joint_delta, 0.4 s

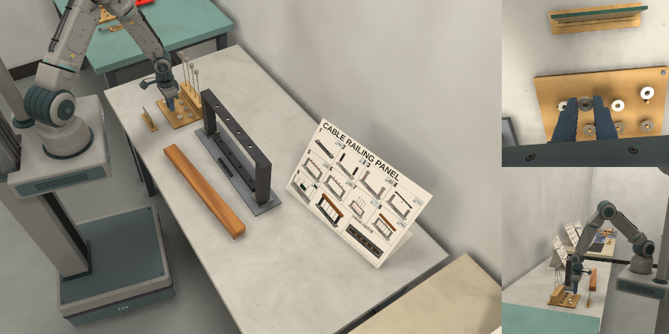R joints -48 48 -19 118 42 21 -18, 425 235 61, 0 0 -100, -23 97 0, 18. Torso joints 603. Base. Camera 350 -1079 1220, 19 60 -77, 95 -31 0

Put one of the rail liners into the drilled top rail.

R545400418541442574437494 B500500500
